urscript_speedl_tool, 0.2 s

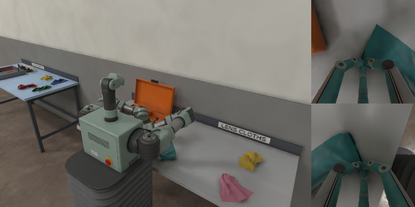R 35 935 1108, 41 91 2, -72 34 -60, 0, tips 0 -9 144, 4 1 142, -5 6 144. L 4 935 1349, 40 91 8, 87 -35 -33, 0, tips 0 11 144, 5 -3 142, -5 -3 142. Base. Camera 966, 0 43 90, 100 -1 0

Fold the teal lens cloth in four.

speedl(in_tool([-0.016, 0.024, 0.001, 0.04, 0.02, 0.00]), a=5) # right
rq_move(255) # right
set_thumb([0.000, 0.000, 0.000]) # right
set_index([0.000, 0.000, 0.000]) # right
set_middle([0.000, 0.000, 0.000]) # right
speedl(in_tool([-0.012, -0.028, -0.002, -0.01, 0.02, 0.01]), a=5) # left
rq_move(255) # left
set_thumb([0.000, 0.000, 0.000]) # left
set_index([0.000, 0.000, 0.000]) # left
set_middle([0.000, 0.000, 0.000]) # left
set_base([0.000, 0.000, 0.00])
